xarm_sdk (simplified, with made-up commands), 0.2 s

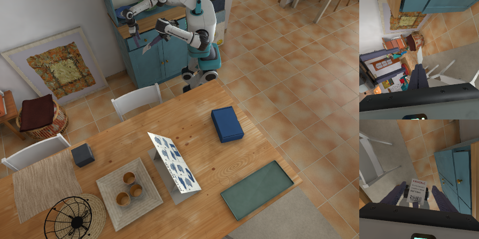R 553 -3 205, -13 1 -99, -1 -100 -1, 90. L 448 -1 175, 81 25 -53, -55 1 -84, 0. Base. Camera 271 1498 1429, -2 -50 -86, -100 6 -1
right.set_servo_cartesian([552.5, -3.2, 205.1, -179.5, 7.7, -0.6])
right.set_gripper_position(595)
left.set_servo_cartesian([448.1, -0.8, 174.6, -122.2, 8.2, -77.8])
left.set_gripper_position(1)
base.move(0.0, 0.0, 0.0)

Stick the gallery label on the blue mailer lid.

right.set_servo_cartesian([552.9, -3.0, 204.7, -179.6, 7.8, -0.6])
left.set_servo_cartesian([448.6, -0.5, 174.4, -122.3, 8.2, -77.8])
left.set_gripper_position(0)
base.move(-41.5, -0.1, -0.4)
